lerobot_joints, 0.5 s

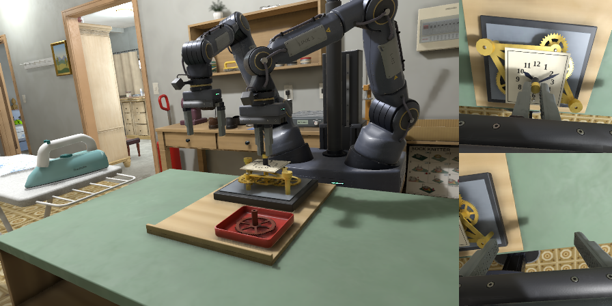R joints -7 10 -4 100 -20 72 11, 413 -264 170, 0 0 -100, -4 -100 0, 110. L joints -36 42 5 82 -19 70 49, 433 -64 126, -1 0 -100, -1 -100 0, 12. Torso joints 483. Base. Camera 1162 298 311, -82 -53 -22, -53 85 -8
{"right_j1.pos": -6.5, "right_j2.pos": 9.7, "right_j3.pos": -4.3, "right_j4.pos": 99.8, "right_j5.pos": -20.1, "right_j6.pos": 72.3, "right_j7.pos": 11.3, "right_grip.pos": 100, "left_j1.pos": -36.3, "left_j2.pos": 42.0, "left_j3.pos": 5.1, "left_j4.pos": 82.4, "left_j5.pos": -19.3, "left_j6.pos": 70.4, "left_j7.pos": 48.9, "left_grip.pos": 11, "t1.pos": 482.7, "forward.pos": 0.0, "left.pos": 0.0, "turn_left.pos": 0.0}

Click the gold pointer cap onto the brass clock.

{"right_j1.pos": -6.6, "right_j2.pos": 9.5, "right_j3.pos": -4.2, "right_j4.pos": 100.0, "right_j5.pos": -20.1, "right_j6.pos": 72.3, "right_j7.pos": 11.3, "right_grip.pos": 100, "left_j1.pos": -37.8, "left_j2.pos": 36.5, "left_j3.pos": 5.8, "left_j4.pos": 79.2, "left_j5.pos": -18.0, "left_j6.pos": 78.9, "left_j7.pos": 48.2, "left_grip.pos": 49, "t1.pos": 483.5, "forward.pos": 0.0, "left.pos": 0.2, "turn_left.pos": 0.0}
